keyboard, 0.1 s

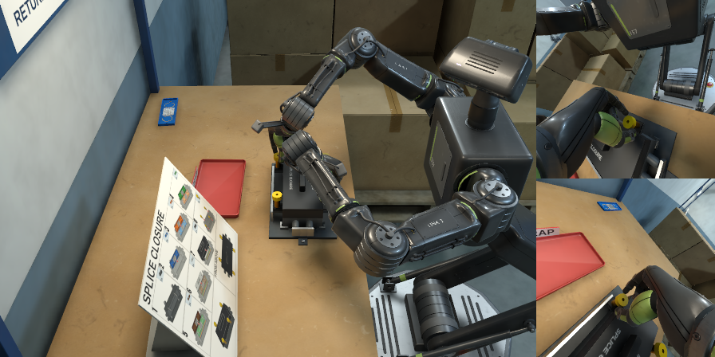R 6 902 1222, -1 100 1, -34 -1 94, 17, tips 15 24 125, 15 69 125, 7 43 74, -10 40 66, -21 39 60. L 133 902 1049, 0 100 0, -66 0 -75, 17, tips 15 -24 125, 15 -69 125, 6 -43 74, -10 -40 66, -22 -40 59. Base. Camera 996, -2 63 78, 100 2 0

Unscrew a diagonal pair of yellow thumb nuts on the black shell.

-
